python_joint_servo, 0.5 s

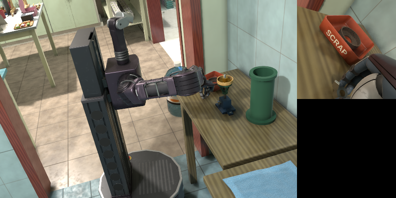R joints 116 38 -120 129 65 -43 59, 424 -20 24, 0 0 -100, 72 70 0, 12, tips 13 25 104, 20 50 105, 5 49 105, -8 34 49, -18 34 44. Torso joints 445. Base. Camera 205 -1309 856, -4 85 -53, 99 -4 -15
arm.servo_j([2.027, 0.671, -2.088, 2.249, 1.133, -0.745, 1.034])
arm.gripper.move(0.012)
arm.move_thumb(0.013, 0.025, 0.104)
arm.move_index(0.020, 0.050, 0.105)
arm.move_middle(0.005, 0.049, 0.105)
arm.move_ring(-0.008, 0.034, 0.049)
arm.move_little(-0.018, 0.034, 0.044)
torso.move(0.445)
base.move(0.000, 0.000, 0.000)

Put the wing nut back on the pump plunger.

arm.servo_j([2.267, 0.741, -2.015, 2.117, 1.673, -0.812, 0.616])
arm.gripper.move(0.000)
arm.move_thumb(0.013, 0.036, 0.101)
arm.move_index(0.018, 0.044, 0.103)
arm.move_middle(0.005, 0.044, 0.103)
arm.move_ring(-0.008, 0.034, 0.048)
arm.move_little(-0.018, 0.035, 0.042)
